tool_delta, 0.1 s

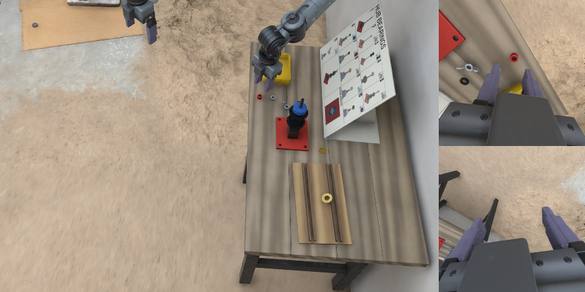R -197 1056 1097, 0 100 0, -72 0 70, 94. L 211 1249 1059, 0 100 0, -67 0 75, 38. Base. Camera 2153, 4 84 54, 100 -5 0

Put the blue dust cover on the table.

R500500500 L503486448500499508519 B500500500
